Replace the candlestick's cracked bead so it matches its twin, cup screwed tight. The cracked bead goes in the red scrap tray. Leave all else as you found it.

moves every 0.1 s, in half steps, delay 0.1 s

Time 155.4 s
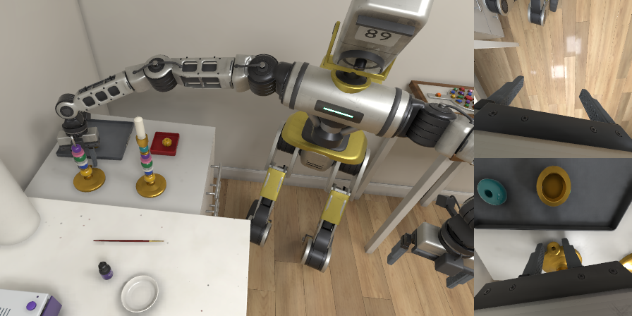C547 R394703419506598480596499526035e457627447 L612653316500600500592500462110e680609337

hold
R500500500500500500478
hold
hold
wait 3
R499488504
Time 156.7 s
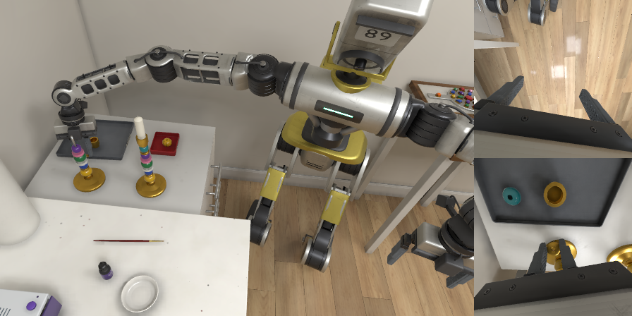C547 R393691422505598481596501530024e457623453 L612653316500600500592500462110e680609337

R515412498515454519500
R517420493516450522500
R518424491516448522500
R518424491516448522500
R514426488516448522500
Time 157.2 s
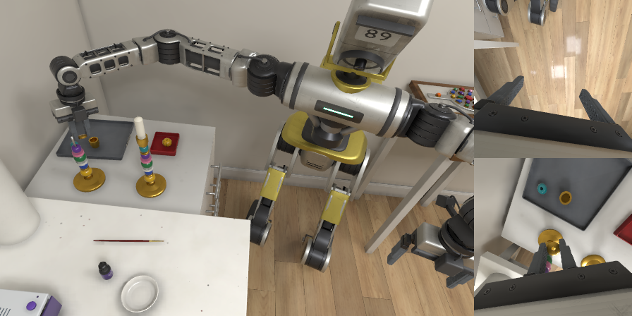C547 R397669421491599495573510568024e461615465 L612653316500600500592500462110e680609337

R512430483516448522500
R510440476516448522500
R505450470516448522500
R497462461516446522500
R493474456516448522500
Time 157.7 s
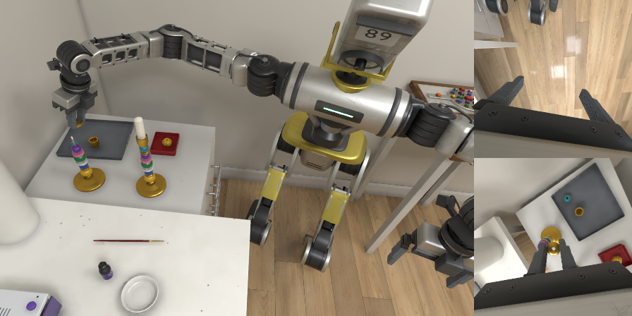C547 R400652415471596500530509595024e462614468 L612653316500600500592500462110e680609337

R491486453515454519500
R490498457512462516500
R492512472507476511500
R497520489503488505500
R499516497
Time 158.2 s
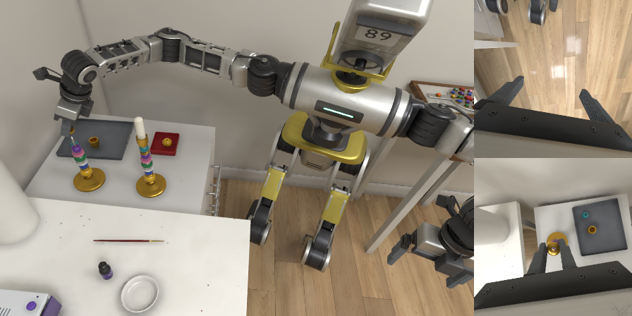C547 R397651405458591499497500600024e461614465 L612653316500600500592500462110e680609337

R500506500
hold
hold
R500504500
R498508499
R498516499
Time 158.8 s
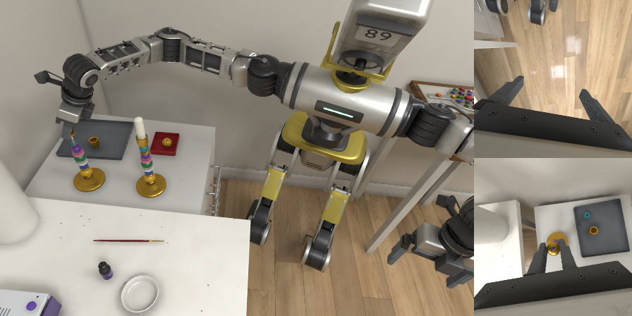C547 R397653405458591498496500600024e461614465 L612653316500600500592500462110e680609337

R500518500
R502512501
hold
R500500500
hold
R500502500
R500510500
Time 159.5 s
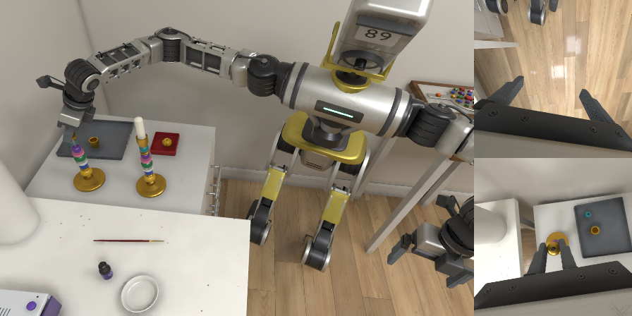C547 R397656405458591498496500600024e461614465 L612653316500600500592500462110e680609337

R500520500
R500530500
R500534500
R500528500
R500518500
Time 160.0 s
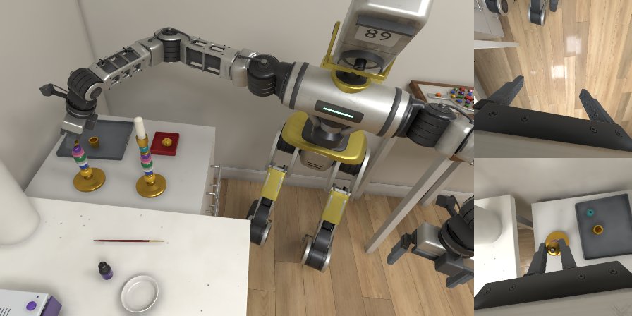C547 R397663405458591498496500600024e461614466 L612653316500600500592500462110e680609337

R500510500
hold
hold
R500502500500500500522
hold
hold
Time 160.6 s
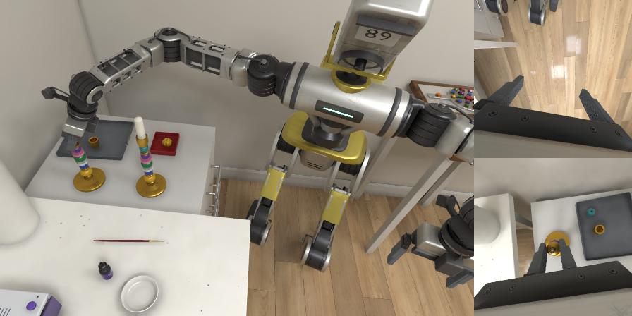C547 R397664405458591498496500600030e461614466 L612653316500600500592500462110e680609337

hold
R508496502
R520492502
R531480501
R535462501501502503500
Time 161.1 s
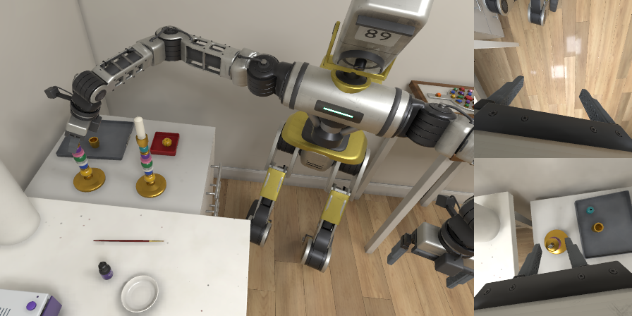C547 R400663406458591498496500600046e462614467 L612653316500600500592500462110e680609337

R524438505501506504500
R502416513502510507500
R473416532502514513500
R452434552505520518500
R436456570506526523500
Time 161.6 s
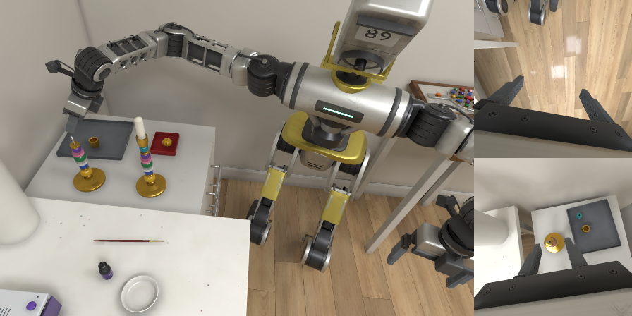C547 R402647409452588502502499600046e463612469 L612653316500600500592500462110e680609337

R428478578505526525500
R424494583505526525500
R426504584505528525500
R431522579506526523500
R441546570506522523500e501504504
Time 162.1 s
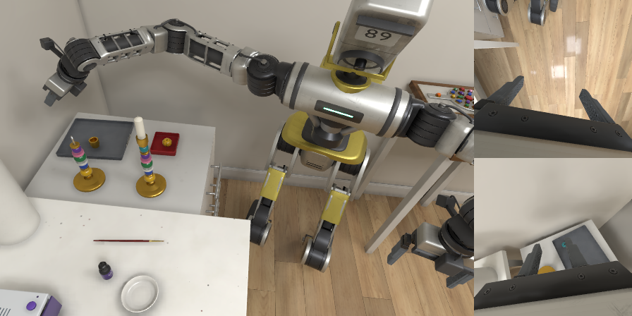C547 R382642431436574521529498596046e465611472 L612653316500600500592500462110e680609337

R457572550503518518500
R475592526501512511500
R490602512502506507500
R496606505501504504500
R499606502501504503500
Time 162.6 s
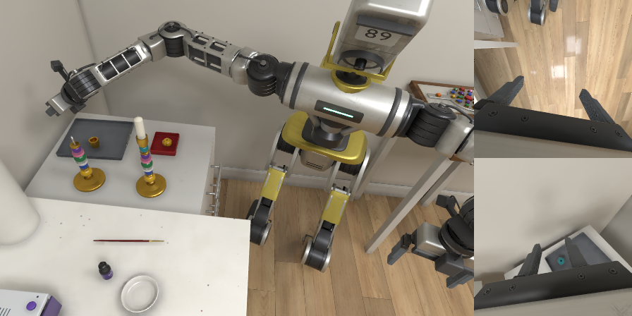C547 R373661441432566531541499591046e464612471 L612653316500600500592500462110e680609337

R501606498
R503600499499502502500
R502590501499502502500
R500572500
R500550500
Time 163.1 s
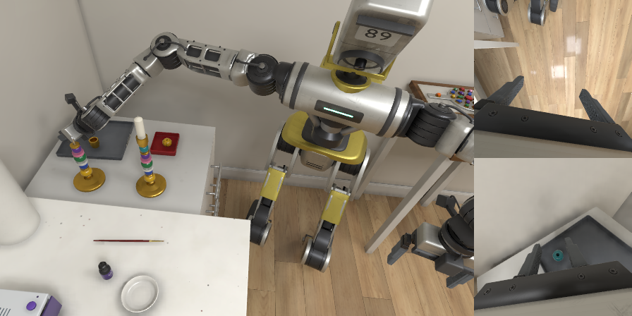C547 R373688441431564533543500590046e460618463 L612653316500600500592500462110e680609337

R500528500
R502512501
hold
hold
hold
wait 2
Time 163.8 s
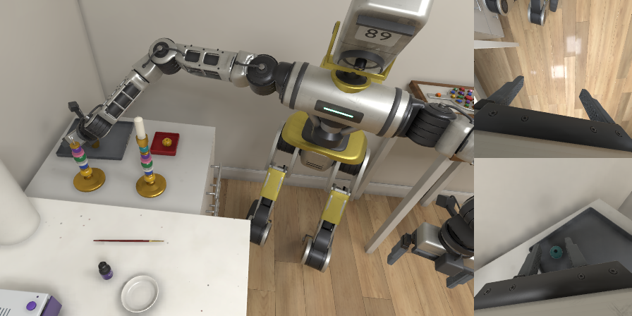C547 R373695441431564533543500590046e459621460 L612653316500600500592500462110e680609337

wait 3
R500506500
R499514502
R501522503
R501526503
R502522501
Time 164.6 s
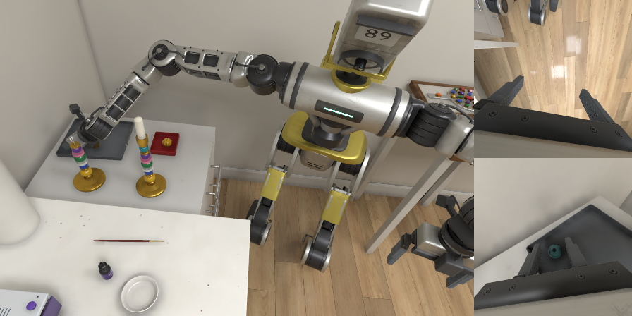C547 R374698441431565533543500590046e459622459 L612653316500600500592500462110e680609337

R502516501
R500508500
hold
R500500500
hold
R500500500500500500467
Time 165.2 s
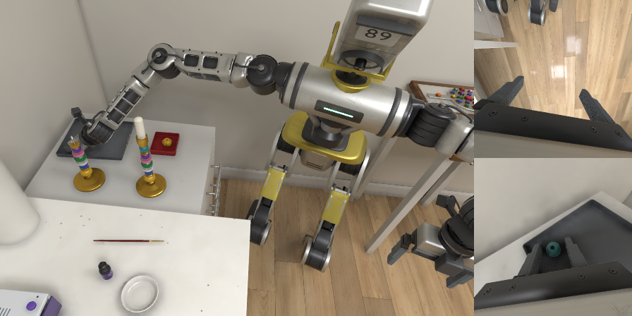C547 R374701442431565533543500590046e459623458 L612653316500600500592500462110e680609337

hold
hold
hold
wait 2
R500486500
R500470500
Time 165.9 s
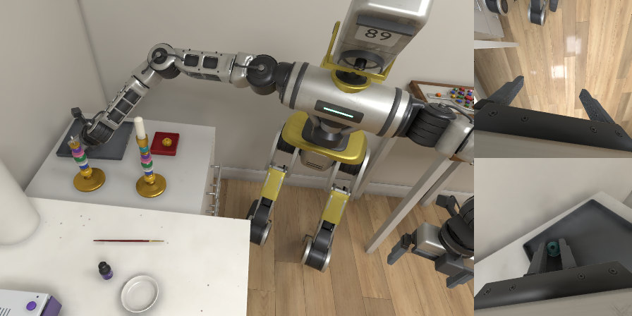C547 R374701442431565533543500590025e459623458 L612653316500600500592500462110e680609337

R501442498
R504422495500496500500
R512414483500486500500
R519418466500474500500
R525424453500466500500e523470549
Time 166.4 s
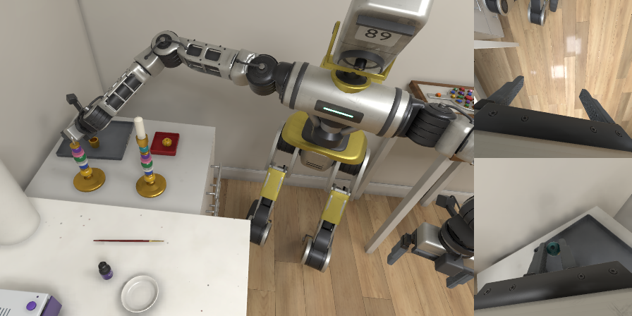C547 R375686440430565530539500592025e461616466 L612653316500600500592500462110e680609337

R528432450500462500500
R530440451500462500500
R530444451500462500500
R531446449500462500500
R531448449500462500500
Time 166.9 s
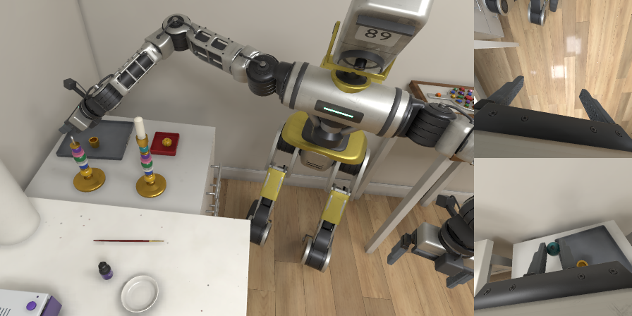C547 R382668427424564506507500600025e468608477 L612653316500600500592500462110e680609337

R532452449500462500500
R532454449498462499500
R535458448498460499500
R534460450500462500500e514492515
R531466453500464500500e511496512
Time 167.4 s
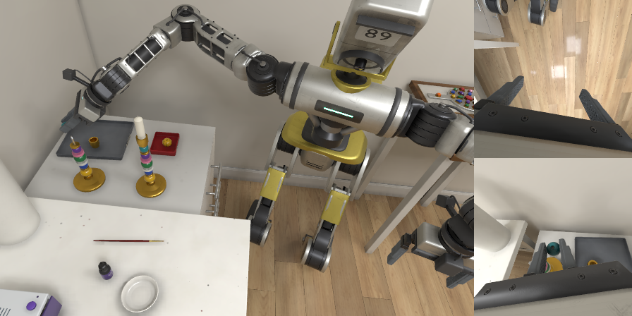C547 R391655414427564478472500596025e473604483 L612653316500600500592500462110e680609337

R528474458500468500500e508496509
R519492472500478500500
R509508486500490500500
R503512497
hold
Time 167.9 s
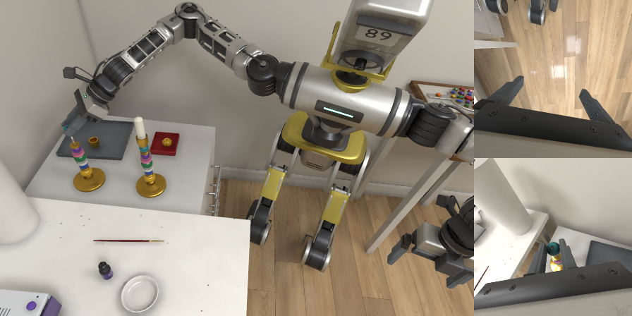C547 R397650405433564462450500587025e474603484 L612653316500600500592500462110e680609337

hold
hold
R498504499
R498510499
R499516497
R500518500
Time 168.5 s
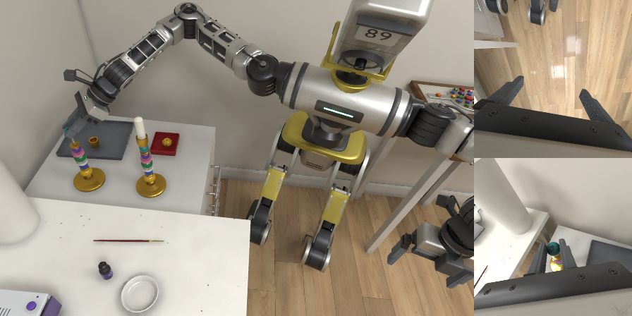C547 R397651405433564462450500587025e474603484 L612653316500600500592500462110e680609337

R500514500
R500506500
hold
hold
R500506500
R500514500
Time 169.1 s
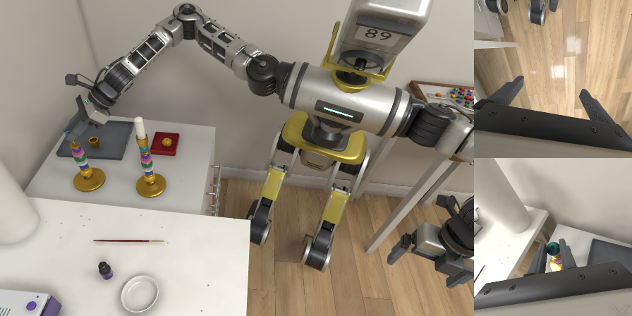C547 R397654404433564462450500587025e473603484 L612653316500600500592500462110e680609337

R500522500
R500524500
R500522500
R500516500
hold
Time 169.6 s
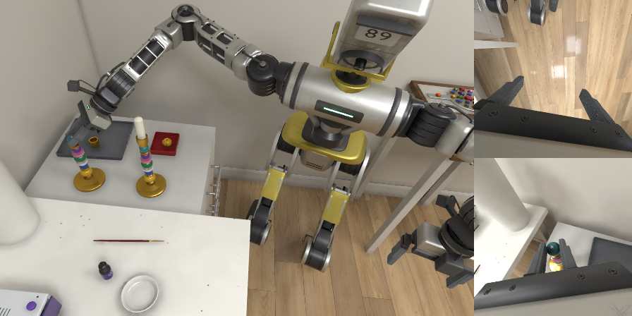C547 R397659404433564462450500587025e472604483 L612653316500600500592500462110e680609337

R500502500
hold
hold
R500500500500498500521
hold
R500500500500500500500
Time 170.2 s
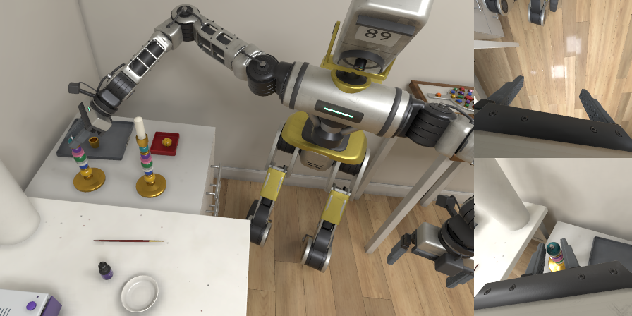C547 R397661404434564462450500586030e472604483 L612653316500600500592500462110e680609337

R500500500
R505498504
R516494509
R527492521501502496500
R532492533501508490500e524490524
R527498540503514484500
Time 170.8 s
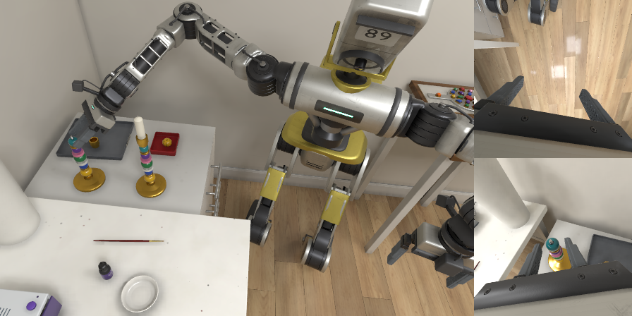C547 R400660407434565462450500587046e475603485 L612653316500600500592500462110e680609337

R514508542503518478500
R504518541504520472500
R497522543505520470500
R494524540504522472500
R492528539506522473500
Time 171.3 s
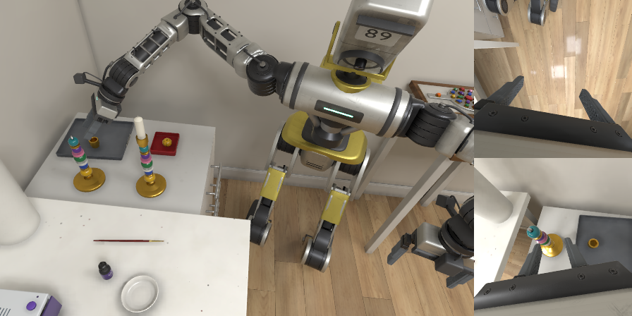C547 R404661416442577473463505593046e477600487 L612653316500600500592500462110e680609337

R488532538507522471500
R484534539504522472500
R482538538504522472500
R482540538504520472500
R480538536504520472500
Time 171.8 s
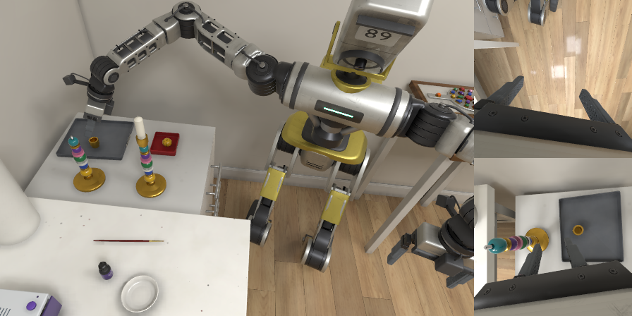C547 R401669427460591486485508599046e472602482 L612653316500600500592500462110e680609337

R480536536506522473500
R482538536506522473500
R482538536504522472500
R483540535504520472500
R484546531505518476500
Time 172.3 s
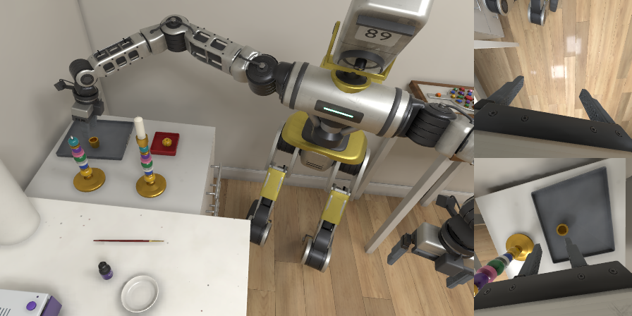C547 R396680437484599496506505600046e465610472 L612653316500600500592500462110e680609337

R487546523505514483500
R493540515503508490500
R498526506
R499510502
R498502499
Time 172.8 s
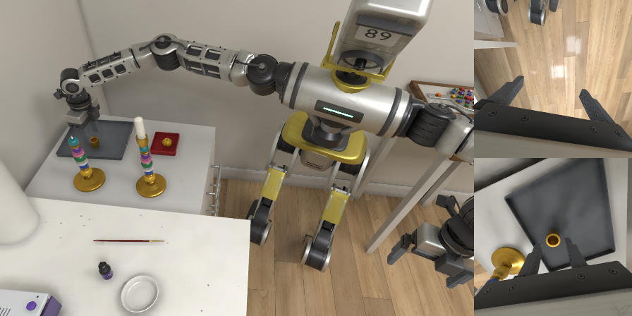C547 R393691442501600500518500598046e460618462 L612653316500600500592500462110e680609337

hold
hold
R500508500
R500518500
R500530500
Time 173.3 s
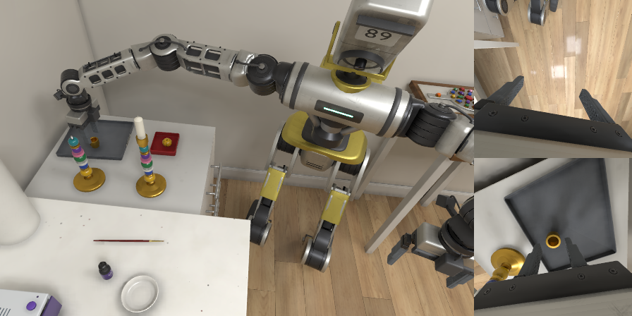C547 R393692442500600500518500598046e460618461 L612653316500600500592500462110e680609337

R500534500
R499528502
R500518500
R500508500
hold
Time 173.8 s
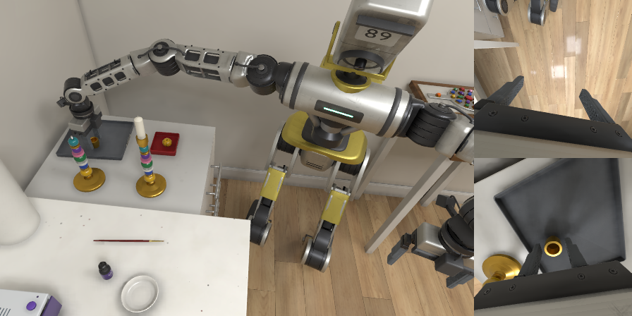C547 R393699442500600500518500598046e459621459 L612653316500600500592500462110e680609337

hold
R500500500500500500474
hold
hold
hold
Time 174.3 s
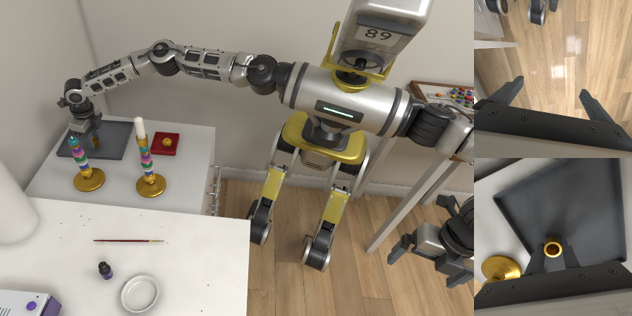C547 R393699442500600500518500598031e459621459 L612653316500600500592500462110e680609337

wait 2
R500486500
R500466500
R501434498
R503408490
R506400473
R511402451
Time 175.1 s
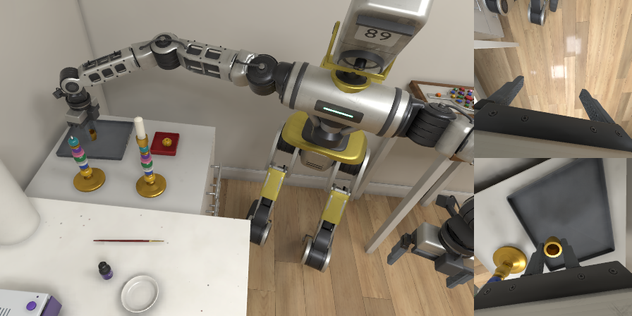C547 R393687442500600500518500598031e460617463 L612653316500600500592500462110e680609337

R513408437
R514410433
R514412433
R515412431
R514418427
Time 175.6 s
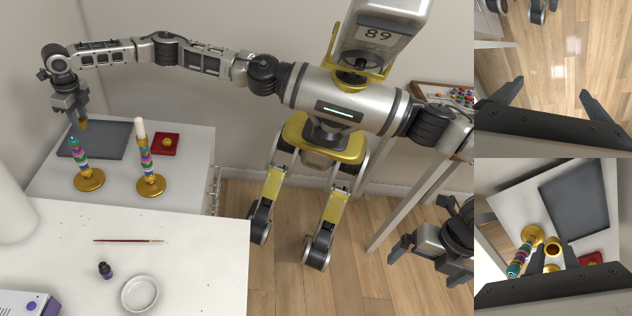C547 R396662426500600500518500598031e459616460 L612653316500600500592500462110e680609337

R512428422
R508454427
R503480436
R500504460
R501518484e497500497
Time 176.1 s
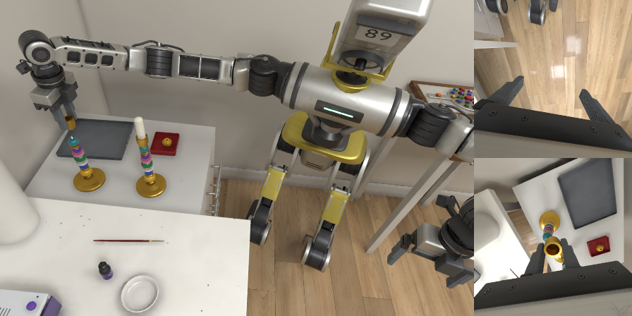C547 R399647408500600500518500598031e456617444 L612653316500600500592500462110e680609337

R501516498e500500508
Re500498506
hold
hold
R500504500
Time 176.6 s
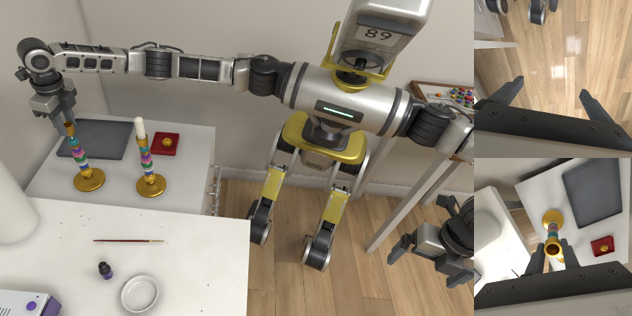C547 R399649405500600500518500598031e456617444 L612653316500600500592500462110e680609337

R500508500
R500512500
R500512500
R500512500
R500510500
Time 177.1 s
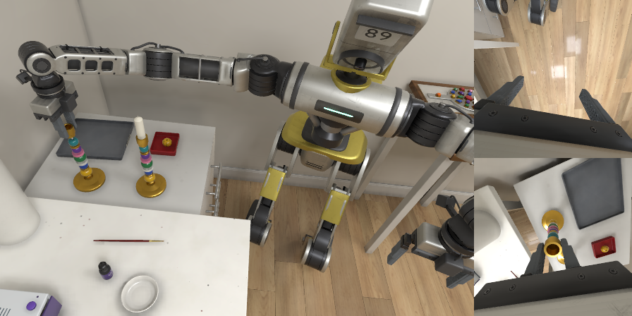C547 R399651405500600500518500598031e456617444 L612653316500600500592500462110e680609337

hold
R499502502
hold
hold
R500502500500526500500
R500502500500554500500
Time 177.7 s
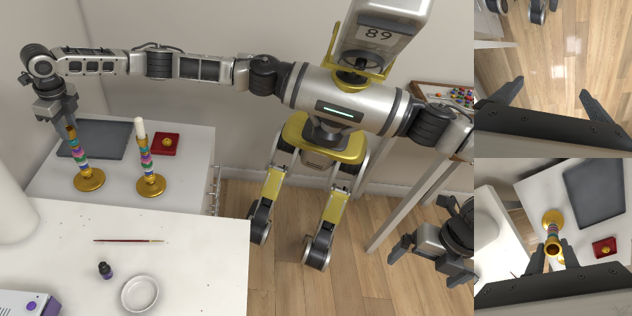C547 R399653405500600500518500598031e456618445 L612653316500600500592500462110e680609337

R498502499500580500500
R498502499500598500500
R498502499500606500500
R498502499500608500500
R498502499500610500500
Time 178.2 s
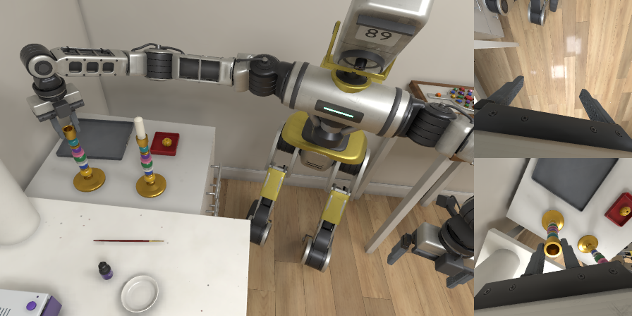C547 R399653405500600500579500561031e456618445 L612653316500600500592500462110e680609337

R498502499500610500500
R498502499500610500500
R498502499500610500500
R498502499500610500500e499496502
R498502499500610500500
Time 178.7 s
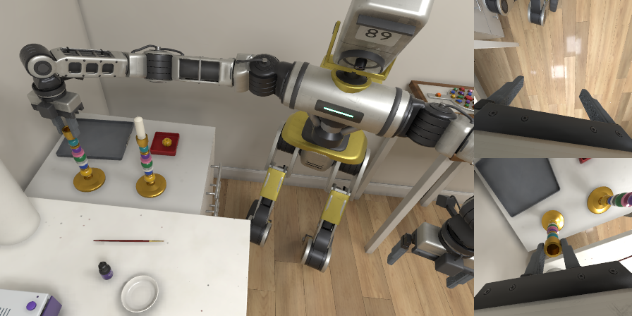C547 R399653405500600500597500476031e456619444 L612653316500600500592500462110e680609337

R497502501500610500500
R498502499500610500500
R498502499500610500500
R500502500500608500500
R500502500500608500500
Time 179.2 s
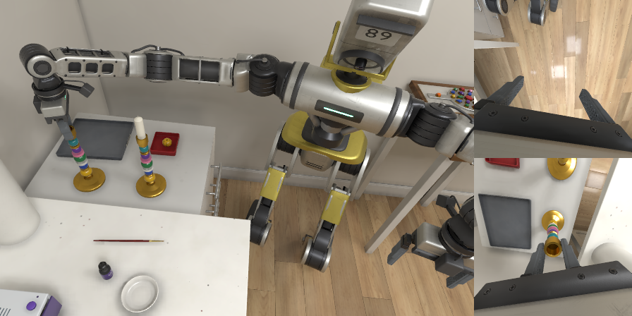C547 R399653405500600500522500403031e456619444 L612653316500600500592500462110e680609337

R500502500500610500500
R498502499500610500500
R498502499500610500500
R500502500500610500500e501500504
R500502500500610500500
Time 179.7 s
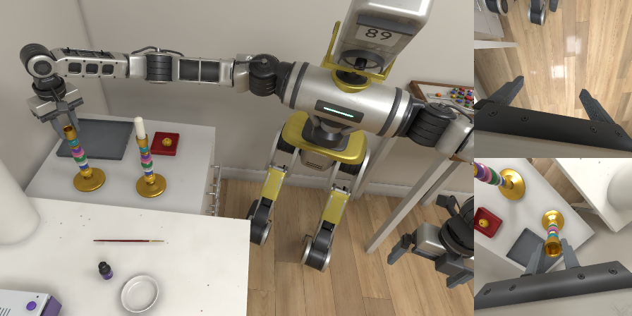C547 R399653405500600500430500428031e456620444 L612653316500600500592500462110e680609337

R500502500500610500500
R500502500500610500500
R498502499500608500500
R498502499502606501500
R500502500502590501500e499496502
